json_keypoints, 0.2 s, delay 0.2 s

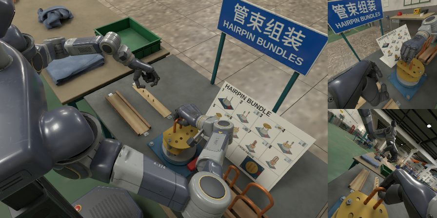R 477 -126 217, -2 51 -86, 3 86 50, 0, tips 15 41 123, 21 50 125, 5 49 124, -12 47 121, -28 49 109. L 459 49 282, -15 -40 -90, -94 35 0, 11, tips 18 -29 106, 18 -65 108, 6 -43 74, -10 -40 66, -22 -39 60. Base. Camera 71 -527 942, 42 50 -76, 77 -63 1
{"right": {"points": [479.7, -186.3, 320.5, 476.9, -134.3, 211.9, 477.5, -117.0, 222.0], "thumb": [14.5, 40.9, 123.3], "index": [20.6, 50.2, 124.8], "middle": [4.6, 49.2, 124.3], "ring": [-12.2, 47.2, 121.2], "little": [-27.6, 48.8, 109.5]}, "left": {"points": [476.9, 96.5, 390.9, 444.3, 54.1, 282.3, 473.0, 43.4, 282.2], "thumb": [17.7, -28.8, 106.5], "index": [17.6, -65.5, 108.3], "middle": [6.5, -43.5, 73.8], "ring": [-9.7, -40.1, 65.9], "little": [-21.6, -39.4, 59.7]}, "base": [0.0, 0.0, 0.000]}

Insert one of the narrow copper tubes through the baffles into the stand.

{"right": {"points": [478.5, -186.6, 299.2, 475.8, -134.8, 190.6, 476.5, -117.5, 200.6], "thumb": [16.0, 49.4, 120.1], "index": [20.3, 43.7, 122.3], "middle": [4.7, 47.5, 123.3], "ring": [-12.1, 47.0, 121.1], "little": [-27.7, 48.7, 109.5]}, "left": {"points": [476.8, 96.5, 390.8, 444.2, 54.1, 282.3, 472.9, 43.3, 282.3], "thumb": [17.9, -28.7, 106.6], "index": [17.6, -65.3, 108.3], "middle": [6.5, -43.5, 73.4], "ring": [-9.7, -40.1, 65.7], "little": [-21.2, -39.3, 59.0]}}
